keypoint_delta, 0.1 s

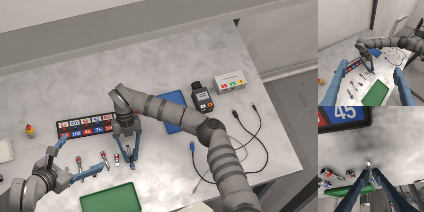R 26 1835 692, 15 80 -58, 97 0 25, 11. L -122 1459 558, 51 54 67, 80 0 -60, 124. Camera 2703, 6 89 44, 100 -7 0

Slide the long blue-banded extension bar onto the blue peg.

R500498500510500502490500497 L500500500
